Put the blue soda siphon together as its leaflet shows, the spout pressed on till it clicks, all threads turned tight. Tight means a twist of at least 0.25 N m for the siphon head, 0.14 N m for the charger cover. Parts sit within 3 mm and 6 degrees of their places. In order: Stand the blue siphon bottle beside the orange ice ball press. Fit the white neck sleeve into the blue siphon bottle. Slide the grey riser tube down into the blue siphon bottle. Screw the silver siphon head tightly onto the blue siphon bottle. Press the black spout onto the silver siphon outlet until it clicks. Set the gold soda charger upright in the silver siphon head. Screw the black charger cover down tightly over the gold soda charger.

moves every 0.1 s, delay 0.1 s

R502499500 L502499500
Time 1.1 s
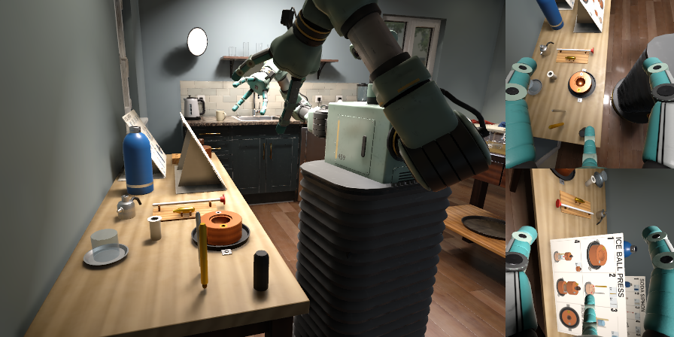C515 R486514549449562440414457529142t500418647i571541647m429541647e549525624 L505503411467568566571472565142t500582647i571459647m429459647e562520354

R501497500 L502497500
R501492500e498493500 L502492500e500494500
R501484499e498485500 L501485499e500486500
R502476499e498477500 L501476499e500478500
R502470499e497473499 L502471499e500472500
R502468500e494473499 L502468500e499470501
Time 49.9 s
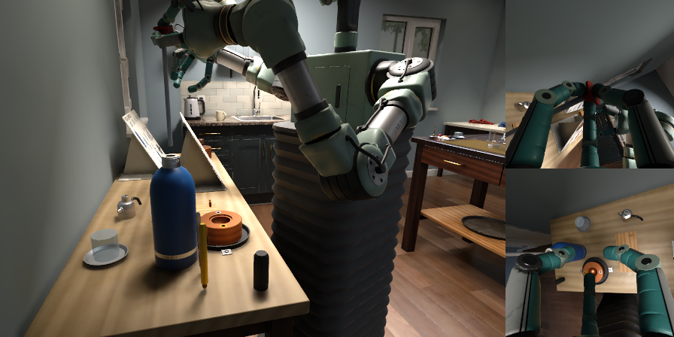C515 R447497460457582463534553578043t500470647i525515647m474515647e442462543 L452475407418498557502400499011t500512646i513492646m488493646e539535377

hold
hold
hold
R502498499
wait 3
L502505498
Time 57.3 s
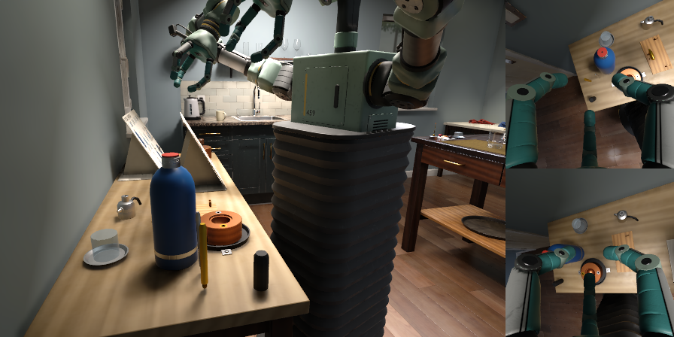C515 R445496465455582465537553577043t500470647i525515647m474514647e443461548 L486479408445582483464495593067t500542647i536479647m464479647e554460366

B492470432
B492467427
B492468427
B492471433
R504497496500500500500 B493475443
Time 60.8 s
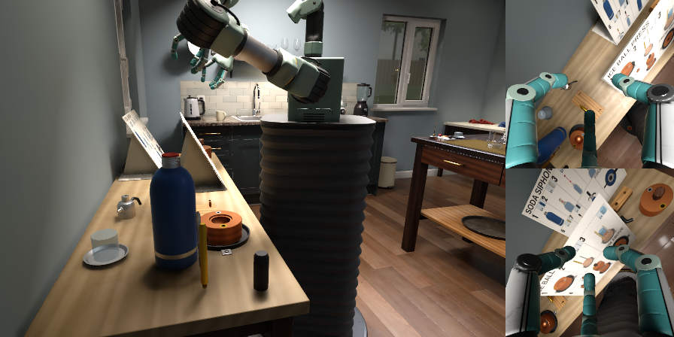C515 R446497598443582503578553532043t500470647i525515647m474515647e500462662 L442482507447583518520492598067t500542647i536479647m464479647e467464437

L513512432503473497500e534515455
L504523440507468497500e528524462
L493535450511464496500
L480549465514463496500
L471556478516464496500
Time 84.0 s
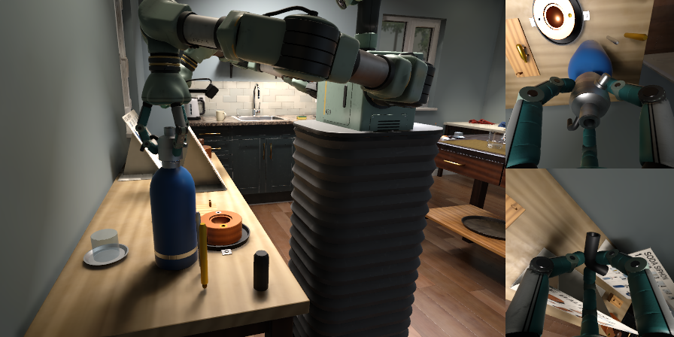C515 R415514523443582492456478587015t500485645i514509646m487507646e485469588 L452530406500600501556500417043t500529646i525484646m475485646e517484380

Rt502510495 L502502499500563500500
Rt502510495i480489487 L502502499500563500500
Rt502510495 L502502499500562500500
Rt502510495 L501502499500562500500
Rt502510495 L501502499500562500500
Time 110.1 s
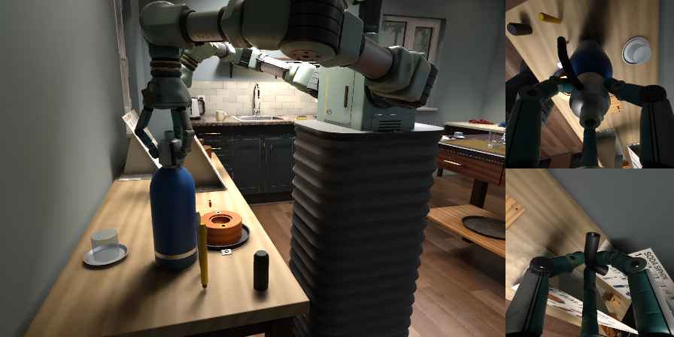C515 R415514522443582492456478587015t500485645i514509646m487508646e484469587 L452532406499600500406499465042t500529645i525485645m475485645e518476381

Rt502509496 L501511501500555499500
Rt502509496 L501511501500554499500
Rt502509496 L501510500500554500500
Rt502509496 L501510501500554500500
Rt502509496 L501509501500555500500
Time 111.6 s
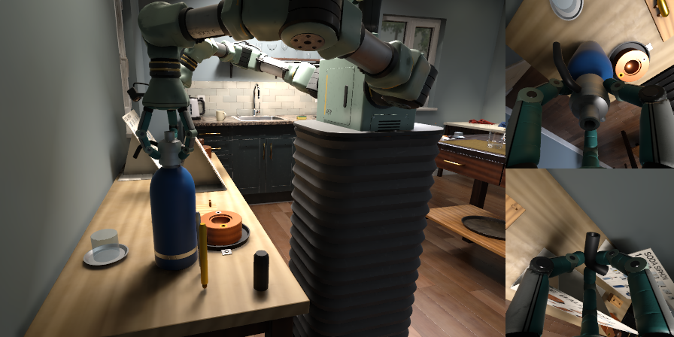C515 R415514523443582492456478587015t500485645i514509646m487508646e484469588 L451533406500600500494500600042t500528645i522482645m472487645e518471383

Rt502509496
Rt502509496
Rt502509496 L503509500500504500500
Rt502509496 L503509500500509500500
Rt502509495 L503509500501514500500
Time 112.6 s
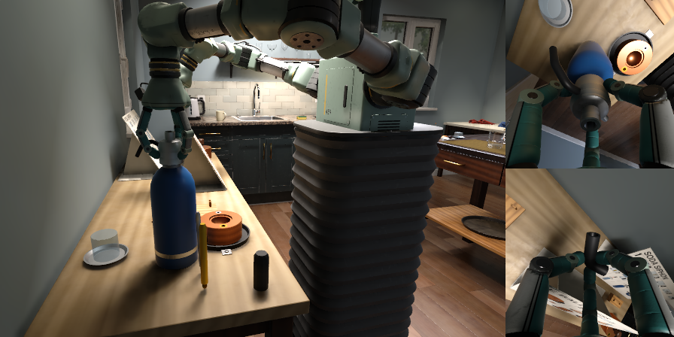C515 R415514523443582492456478587015t500485645i514509646m487508646e485469588 L451533407500600500515500599043t500529645i520481644m470489645e518470383

Rt502509496 L503509498
Rt502509496
Rt502509496 L503509498500503499500
Rt502509496 L503509498500506499500
Rt502509496 L503510498500509500500
Rt502509496 L503510498500510500500
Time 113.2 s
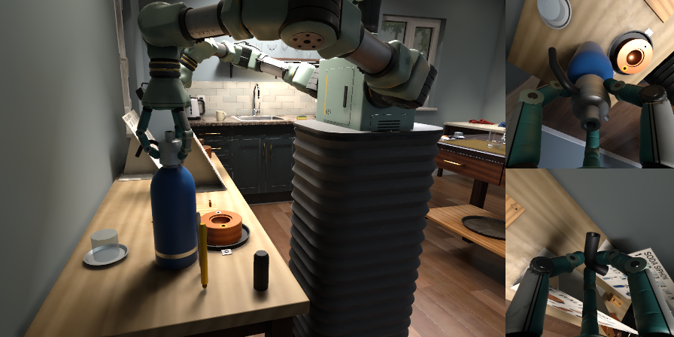C515 R415514523443582492456478587015t500485646i514509646m487508646e485469588 L451533407500600500517500598043t500529645i519480644m470490645e518471383

Rt502509495 L503509498500510500500
Rt502509495
Rt502509496
Rt502509496
Rt502509496
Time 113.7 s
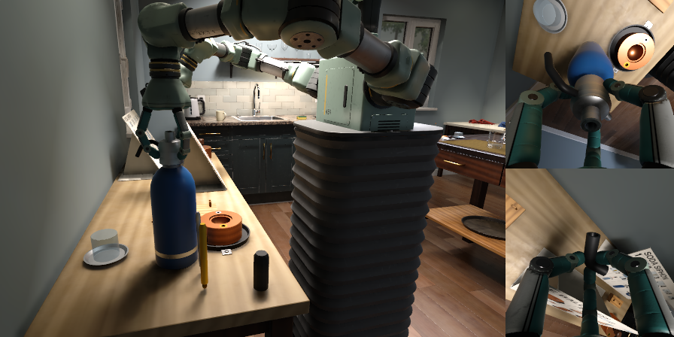C515 R415514523443582492456478587015t500485645i514509646m487508646e485469588 L451533407500600500527500596043t500529645i517479644m469492645e518470383

Rt502509496
Rt502509496 L503510497500503500500
Rt502509496 L503511497500506500500
Rt502509496 L503511497500509500500
Rt502509496 L503512497500511499500
Rt502509496 L503512497500510499500
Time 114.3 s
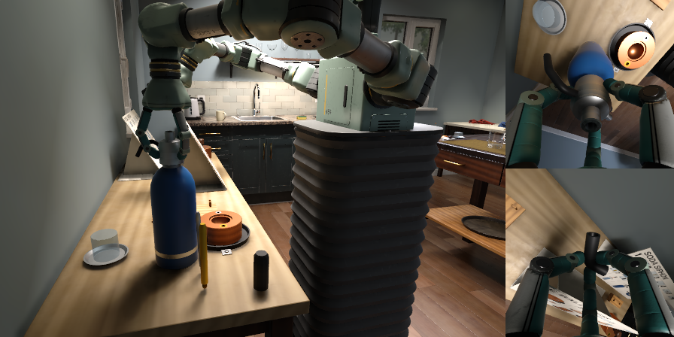C515 R415514523443582492456478587015t500485646i514509646m487508646e485469588 L451533407499600500532500595043t500529645i517478643m469493644e518470383

Rt502509496
Rt502509495
Rt502509495
Rt502509496 L503512497500502500500
Rt502509496
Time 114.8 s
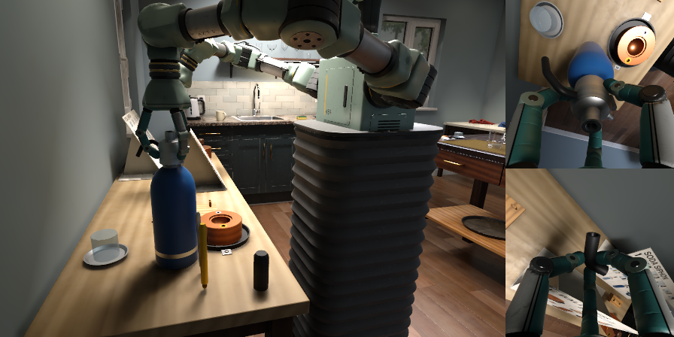C515 R415514523443582492456478587015t500485645i514509646m487508646e484469588 L451533407500600500539500592043t500529645i515478643m468495644e518470383

Rt502509496
Rt502509496 L503511497
Rt502509496 L503508497
Rt502509496 L503505497500500499500
Rt502509496 L503503497500495500500
Rt502509496 L503502497500492500500
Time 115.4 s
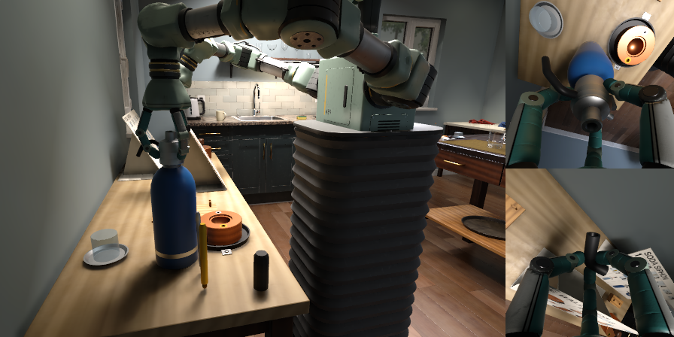C515 R415515523443582492456478587015t500485646i514509646m487508646e484469587 L451533407500600500538500592043t500529645i515478643m468495644e518470383

Rt502509496
Rt502509496 L503503498500497500500
Rt502509495 L503503498
Rt502509495 Li473525480m539513479
Rt502509496
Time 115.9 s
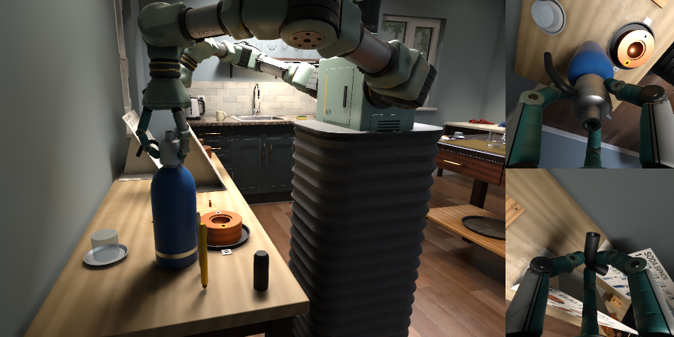C515 R415514523443582492456478587015t500485645i514509646m487508646e485469588 L451533407500600500532500595043t500529645i517479644m469493644e518470383

Rt502509496 L502501498
Rt502509496 L503496498
Rt502509496 L503493498500497500500
Rt502509496 L502493498500489500500
Rt502509496 L502494499500481500500i472524479m538515479
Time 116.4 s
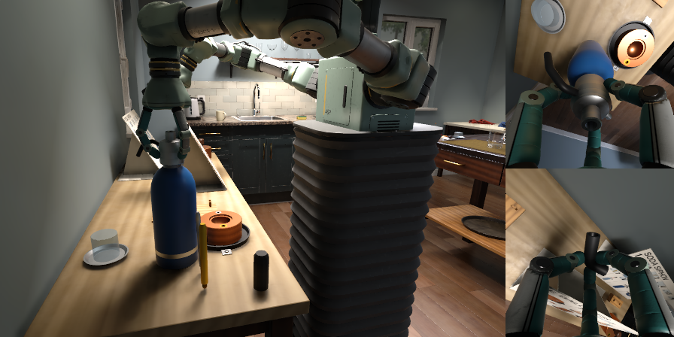C515 R415515522444582492456478587015t500485645i514509646m487508646e485469588 L451532406500600500530500595043t500529645i517479644m469493645e519470383

Rt502509496 L502494500500477501500
Rt502509496 L502495501500479501500
Rt502509496 L502497501500487501500
Rt502509496 L502499501500494500500i471523479m538516479
Rt502509495
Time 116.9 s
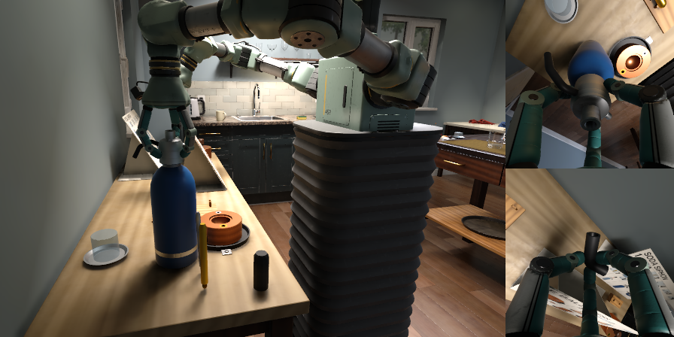C515 R415514522443582492456478587015t500485646i514509646m487508646e485469588 L451532406500600500503500600043t500529645i517479644m469493645e519470382

Rt502509495 L502498500
Rt502509496
Rt502509496
Rt502509496
Rt502509496
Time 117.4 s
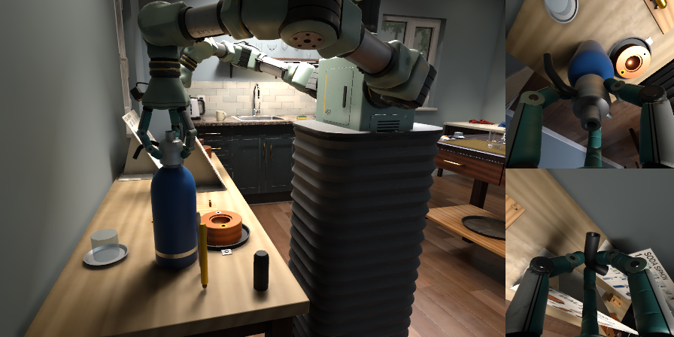C515 R415514522443582492456478587015t500485645i514509646m487508646e485469588 L451532406500600500502500600043t500529645i516478644m469494645e519470382

Rt502509496
Rt502509496 L502497500i472522480m538516479
Rt502509496
Rt502509496
Rt502509496
Rt502509495
Rt502509495
Rt502509496
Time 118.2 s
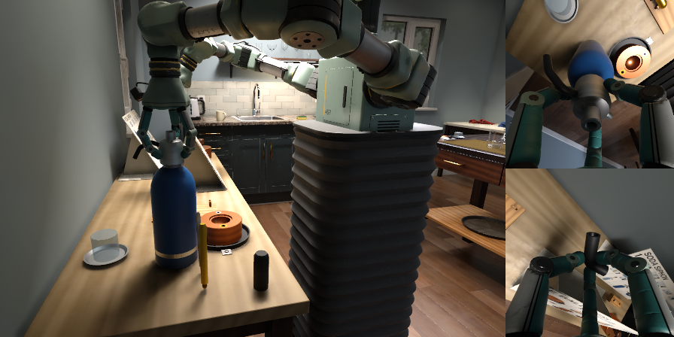C515 R415515522443582492456478587015t500485645i514509646m487508646e485469588 L451532406500600500502500600043t500529645i516478644m468494645e519470382

R505499494497500499500t502509496 Lt500473487i473522480m538516479
R510500487493500497500t502509496
R518503474487501493500t502509496
R525504464482501490500t502509496
R531506454478501487500t502509496
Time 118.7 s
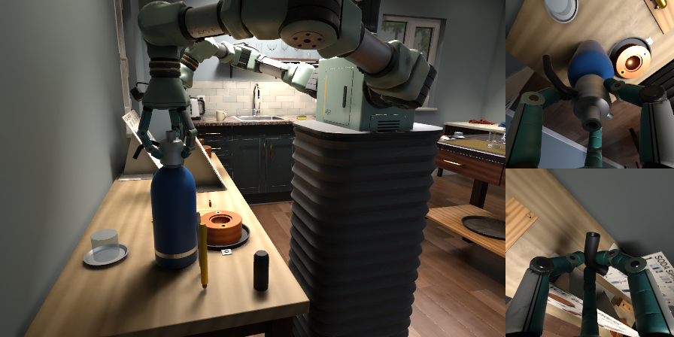C515 R418515517448584484455489589015t500485645i514509646m487508646e484470588 L451532406500600500502500600043t500529645i515478644m468494645e519470382

R534506450475501486500t502509496
R535507448474501486500t502509496 Li474521481m538516479
R535507447473502486500t502509495
R535508447473501485500t502509495
R535508447474501484500t502509495
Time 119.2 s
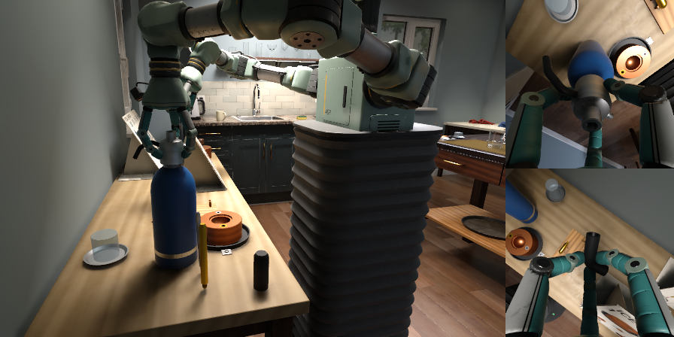C515 R433519493465581454460531586015t500485645i514509646m487508646e481480586 L451532406500600500502500600043t500529645i515477644m468495645e519470382

R535508448475500484500t502509496
R535508447476500483500t502509496
R535509447476499482500t502509496
R535509447477498481500t502509496 L503496500
R535509447478497480500t502509496e491542475
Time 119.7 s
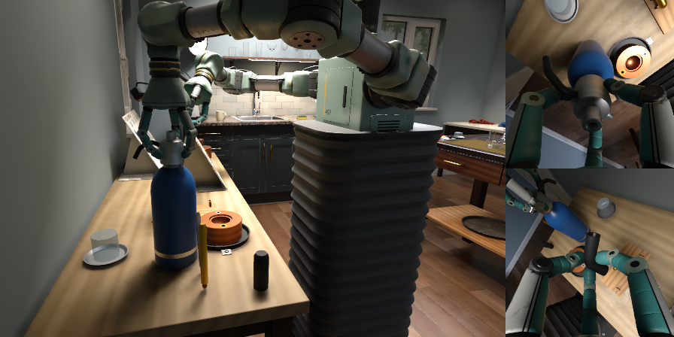C515 R449523469484565426474570567015t500485645i514509646m487508646e476495580 L451532406500600500502500600043t500529645i515477644m468495645e519470382

R535508447479496479500t502509496
R534508447480495478500t502509496
R534508446481494478500t502509496
R535509446482494478500t502509496 Lt500474488i475522482m538515480
R535509446482494478500t502509496
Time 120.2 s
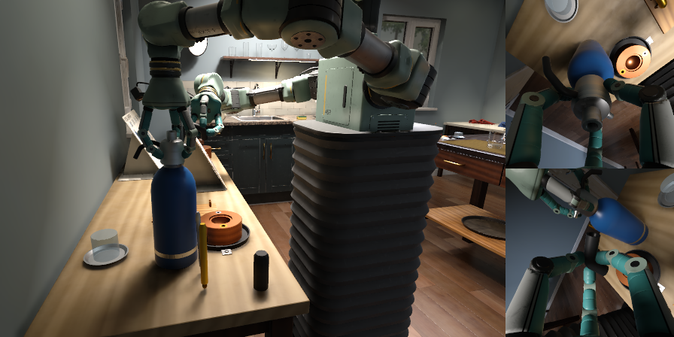C515 R464526444508541409498591541015t500485646i514509646m487508646e473514567 L452532406500600500502500600043t500529645i515477644m467495645e519470382

R535509447482494477500t502509495
R534509447482493477500t502509495
R528508451484494479500t502509496
R518507457486495483500t502509496
R502503469490497488500t502509496 Li476522483
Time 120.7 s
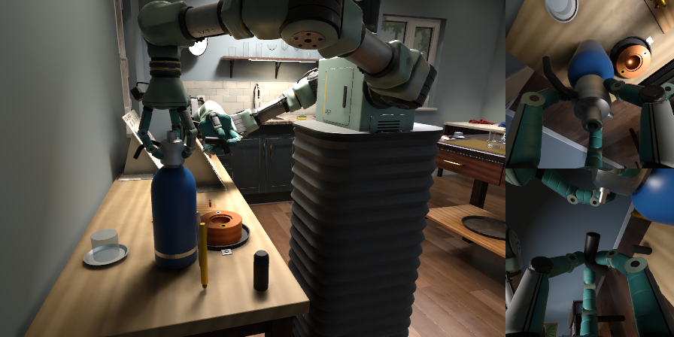C515 R478530421527511404527594518015t500485645i514509646m487508646e477538546 L452532406500600500502500600043t500529645i515477644m467495645e519470382

R490501480t502509496
R487499491t502509496
R493498498499500500500t502509496 L501497502
Rt502509496
Rt502509495
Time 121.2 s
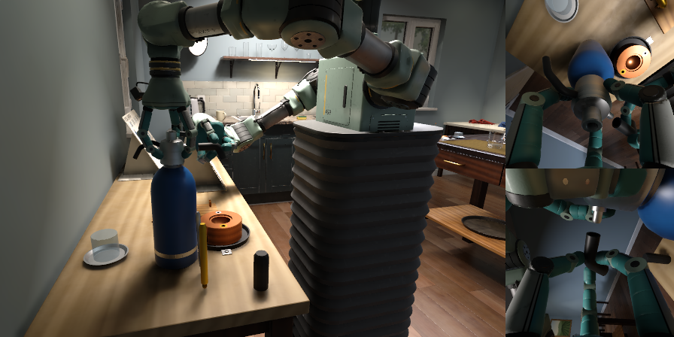C515 R475531413530502404535593513015t500485646i514509646m487508646e482545534 L451532406500600500502500600043t500529645i515478644m467495645e519470382

R501498502500501500500t502509495
Rt502509496
Rt502509496
Rt502509496
R500499501500499500500t502509496
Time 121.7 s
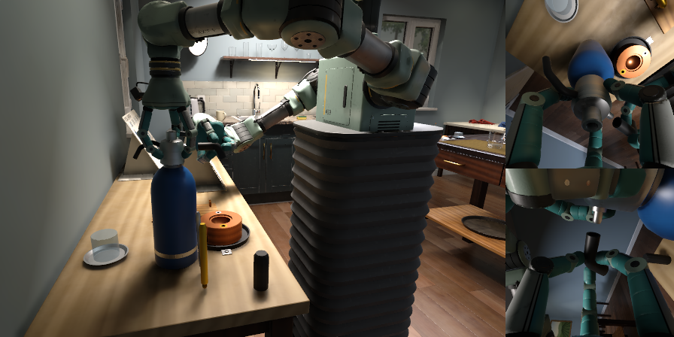C515 R475531413529502404535593512015t500485645i514509646m487508646e482546534 L452532406500600500502500600043t500529645i515478644m467495645e519470382

R497499501t502509496
R495499501500499500500t502509496
R494498502500499500500t502509496
R495498501t502509495
R495498501500499500500t502509495
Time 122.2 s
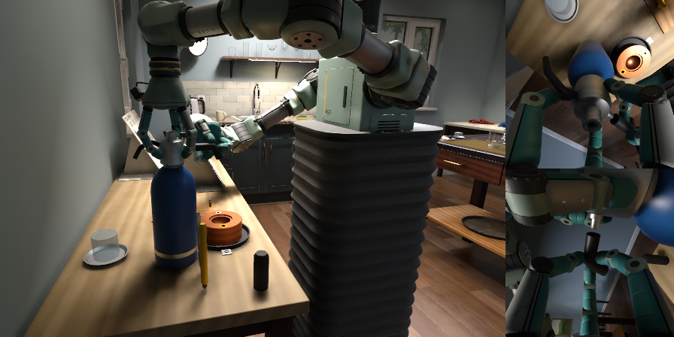C515 R473531413530502405535593513015t500485646i514509646m487508646e482545533 L452532406500600500502500600043t500529645i515478644m467495645e519470382

R495498500t502509496
R495498500t502509496
R495498499t502509496
R495499499t502509496
R495498500t502509496
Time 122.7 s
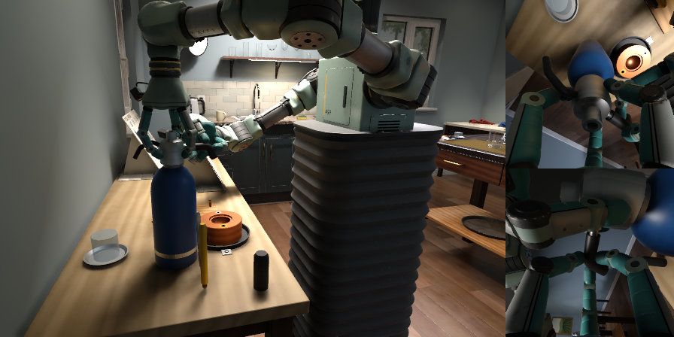C515 R470531413531502405535593513015t500485645i514509646m487508646e481544532 L452532406500600500502500600043t500529645i515478644m467495645e519470382

Rt502509496
Rt502509495
Rt502509495m518496491
Rt502509495
Rt502509496
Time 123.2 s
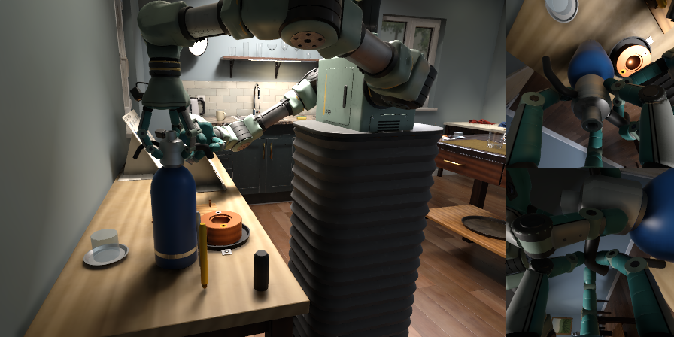C515 R469531412531502405535593513015t500485645i514509646m487508646e481544531 L451532406500600500502500600043t500529645i515478644m467495645e519470382

Rt502509496
Rt502509496
R501498503t502509496
Rt502509496 Lt500475489i477522483m538514480
Rt502509496
Rt502509496
Rt502509496
Rt502509496
Rt502509496
R500499502499500500500t502509495 L503497502
R499499501498500499500t502509495 L505497502
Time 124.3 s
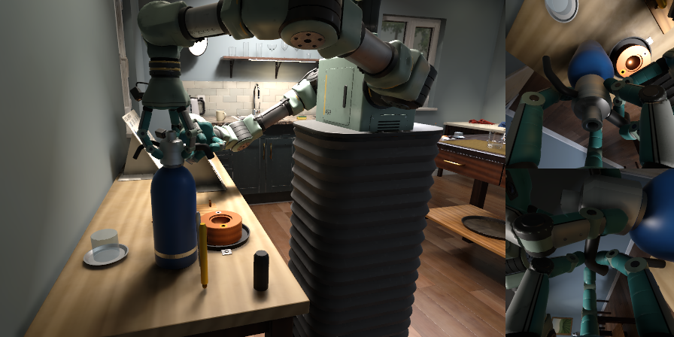C515 R469531413531502405535593513015t500485646i514509646m487508646e481544531 L451532406500600500502500600043t500529645i515478644m468495645e519470382

R497499501t502509496 L507497503
R496498500t502509496 L508497503
R494498500t502509496 L509497503
R493498500t502508496 L510497503i475522482m535514481
R492499501t502508496 L511497504i473522481m533515481
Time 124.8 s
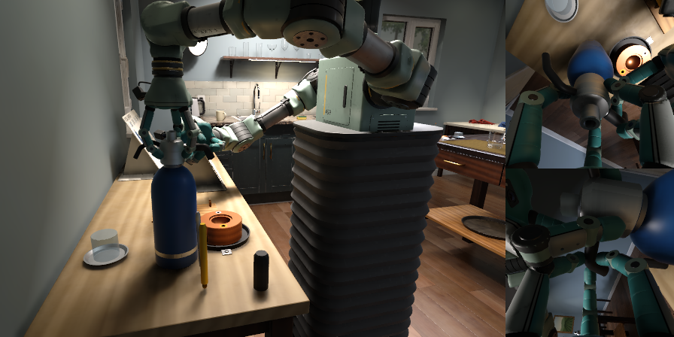C515 R468531412532500405536593512015t500486645i513510646m486509646e482544530 L452532406499600500502500600043t500529645i518478645m471494645e520470381

R491499501t502508496m520494490 L512497505m531515482
Rt500511494i484487490m519488488 Li474526482m534510482
R491499502
Lt500477489m527510483
Lt500479490i467525482m523509486
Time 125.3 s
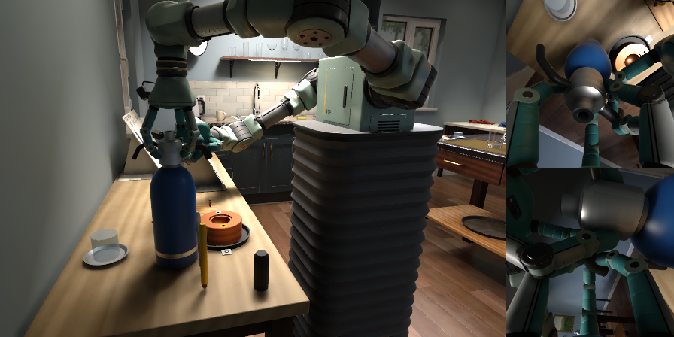C515 R467531412532500405536593512015t500486645i512510646m485508646e482544529 L454532407498600500502500600040t500527645i528477646m481493644e521470380

Rm519491489 Lt500479491i467524482m521509487
Lt500480491i467523483m520509488
R497500502 L505498503
R499500502 L502498502
R501500503 L499498501i468523483m519509488
R503499503 L497498500
R505499503
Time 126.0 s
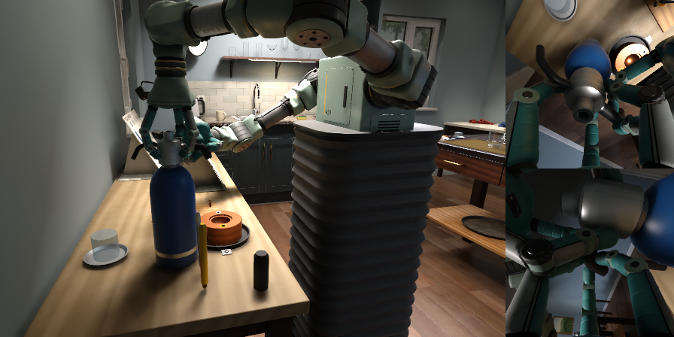C515 R467531412531500405536593512015t500485645i513509646m486507646e482544529 L453532407499600500502500600040t500527645i527477646m480493644e520470380

R505499502i482489489m517494491 L499498500i469524483m522509487
hold
hold
R503499500t500512494i483491490m514495493 L502498501t500481492i473520486m521508488
R502499500t500505497i492496496m507498497 L503498502500499500500t500491497i487511496m511503496
Rt500499500i501500500m499500500 L503497502500493500500t500501500i500500501m500499500
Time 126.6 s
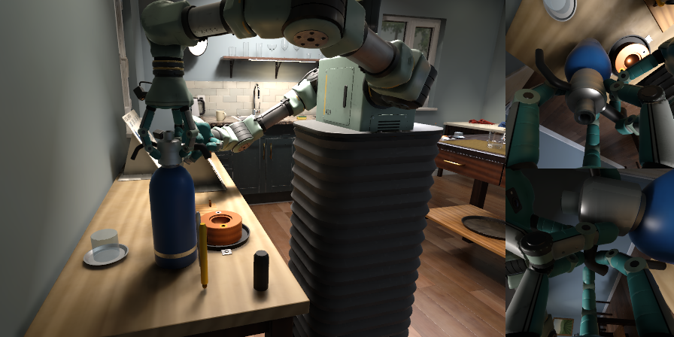C515 R467531413530500405536593512014t500485645i514508646m487506645e482544530 L453532406500600500502500600041t500528645i525476646m478494644e520470381

Rt500498500i502501500m499501500 L502496501500487499500t500502500i501500500m499499500
Rt500497500i503501500m498501500 L502497501500488499500t500503500i501499500m497499500
Rt500497500i503502500m498502500 Lt500503500i502499499m497499500
R501498500t500490500i508505500m491506500 L502499501500498500500t500510501i509498500m488491501
Ri507504500m492506500 Lt500512500i509501500m489489501
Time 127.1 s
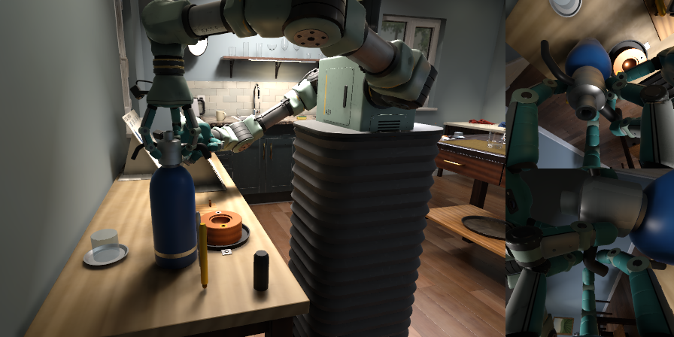C515 R467531413531500405536593512021t500481646i517510646m484507646e482544530 L453531407500600500490500600048t500532646i528475646m475492645e520469381

Rt500494501 Lt500510500i505503500m491490501
Rm497503501 Lt500503500i502504500m496494501
hold
L501499503i500502500m499498500
hold
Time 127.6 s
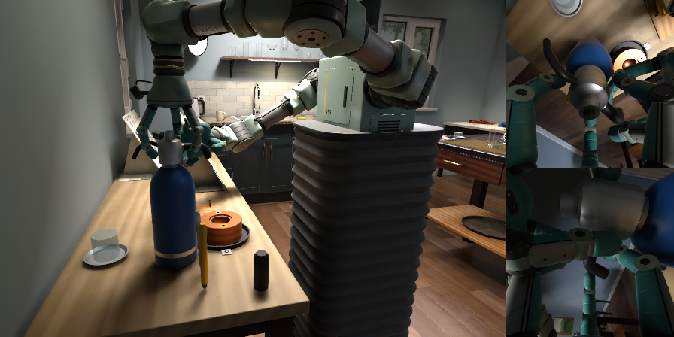C515 R467531412531500405536593512039t500472647i524514646m476514647e482544530 L453532406500600500490500599068t500543646i536478646m464480647e520470381

L500499503i500501500
hold
L501499502
hold
hold
R498499512t500496500i504502501m497502500 L502487501m499499500
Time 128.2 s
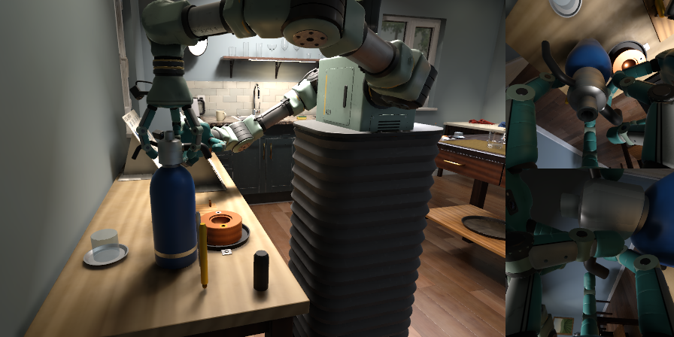C515 R467531412531500405536593512039t500472647i524514646m476514647e482544530 L453532407500600500490500599068t500542646i537479647m464479646e520470381

R494499525 L502475501
R488501541502500501500i503502500 L501458501
R486503549505500501500 L503450499500497502500
R485509546513499502500t500499500 L507447487499487506500
R487515538521499502500 L514450472498475511500
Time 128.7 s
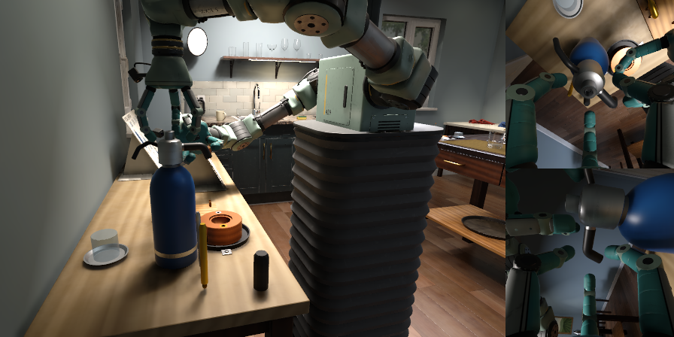C515 R463532423531503405535593514047t500469647i527516647m473516647e481544540 L453520407499600500489500599069t500542646i537479647m463479646e521463383

R489520529528498503500 L520456457498464516500
R490522525530498504500 L525466451499457519500
R490523523531498504500 L531493459502454519500
R490523523530499504500 L535522473505453516500
R489524524530500505500 L538546486507454513500
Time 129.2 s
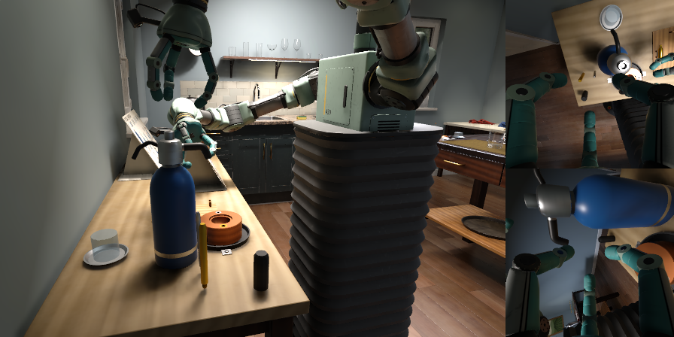C515 R458542438532539414530582548047t500468647i527516646m473516647e473527550 L461503390478597493441493581069t500542646i537479647m463479646e540457370

R489524525530500505500 L537555493508455511500
R489523525530500505500 L538559496509456508500
R490523524530501505500 L538560497510456505500
R491523523530501506500 L538560495511456501500
R490524523530501507500 L537559495512455497500
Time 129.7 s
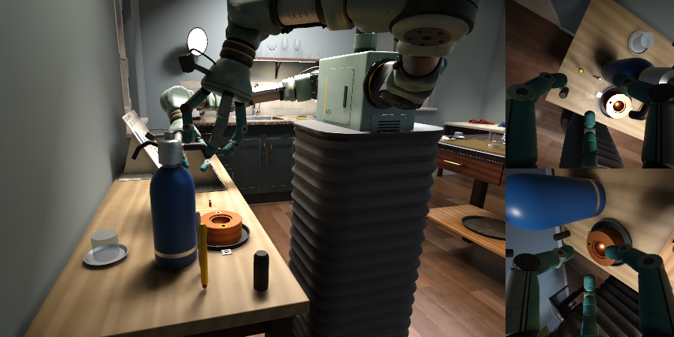C515 R452554449528575440526554580047t500468647i527516646m473516647e469510547 L477527385470594485407474524069t500542646i537479647m463479646e554474355

R490524523530501507500 L536559494514455492500
R490524523530502507500 L535558495515456489500
R490524523529502507500 L533554495515459488500
R491523522528502507500 L530547495513464488500
R493519519523502506500 L523536496510472491500
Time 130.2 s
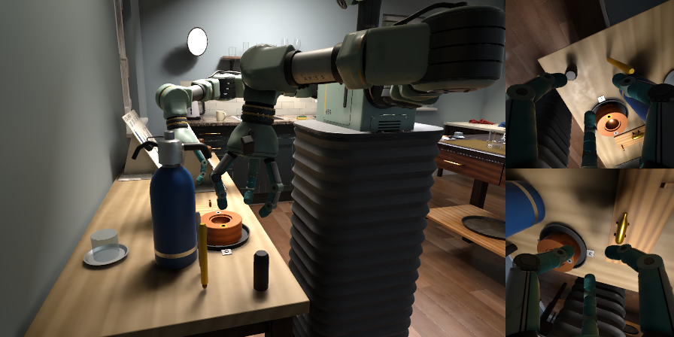C515 R447566459518596479524516596047t500468647i527516646m473516647e468499535 L493554383489599491411486456069t500542646i537479647m463479646e559489350

R496513514517501504500 L516524498507481494500
R498506509509500503500 L509512500504490497500
R500502504504500501500
hold
R501499501
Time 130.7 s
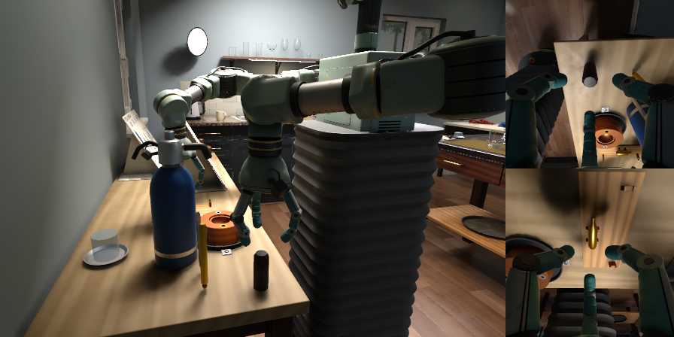C515 R444572465512599503525494597047t500468647i527516646m473516647e469496526 L500565381500600500427500431069t500542646i537479647m463479646e562496349

hold
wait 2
R502499501 L500498501
R502499501
hold
hold
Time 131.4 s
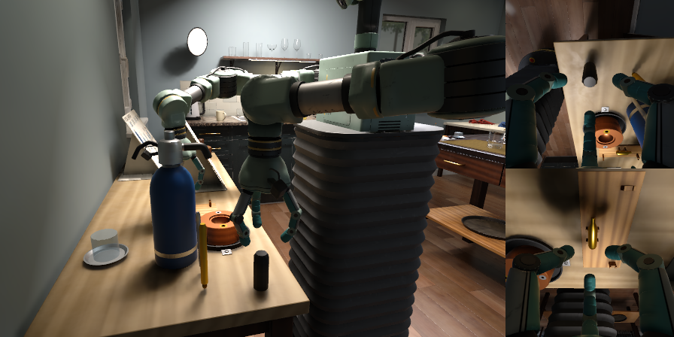C515 R445572465512599503526494596047t500468647i527516646m473516647e469497525 L500565381500600500427500432069t500542646i537479647m463479646e562495349

R502508503t500503500i498498500m502499500
R503517504t500504499i496497499m505497498
R504524506t500502500i498499500m502499500
R503524505t500503499i497498499m504498499
R503524505500500501500t500500501i500500501m499501501
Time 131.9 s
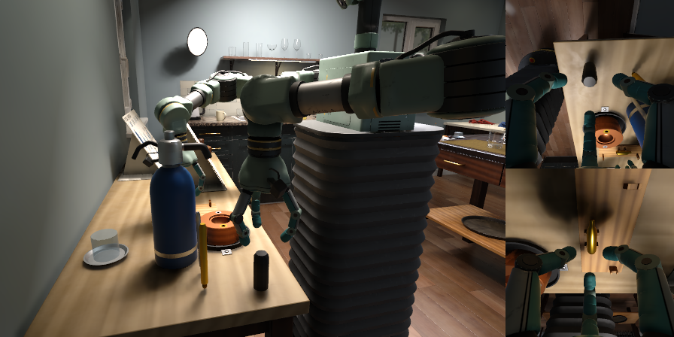C515 R445579466512599503526494596041t500471646i525514646m476514646e469500526 L500565381500600500427500432069t500542646i537479647m463479646e562495349

R503523504
R504522503
R504519502
R503512502
hold
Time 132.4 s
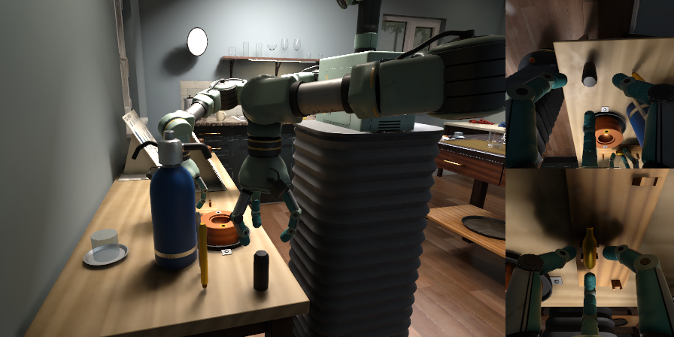C515 R446589467511599503526494596042t500471647i525514647m475515647e469506526 L500565381500600500427500432069t500542646i537479647m463479646e562495349

hold
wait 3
Rt500506500i496498500m504497500
Rt500514500i489494500m511494500
Ri489494500m511493500
Rt500504498i495497498m505497498
